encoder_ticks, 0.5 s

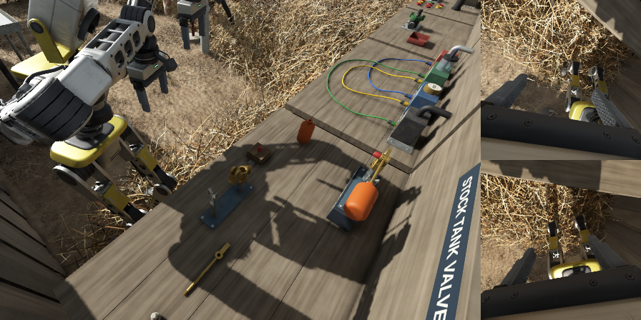R joints 120 13 -80 107 -57 96 -82, 280 13 293, 0 0 -100, 0 -100 0, 90. L joints 7 129 27 114 -40 100 -144, 277 294 360, 0 0 -100, 0 -100 0, 110. Torso joints 395. Base. Camera 677 -486 731, -15 63 -76, 95 32 8
3417,2200,1136,3262,1403,3143,1116,90,2133,3515,2357,3344,1598,3186,410,110,395,0,0,2048

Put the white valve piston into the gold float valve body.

3376,2369,1083,3352,1353,3137,1170,40,2133,3515,2357,3344,1598,3187,410,110,394,0,0,2048
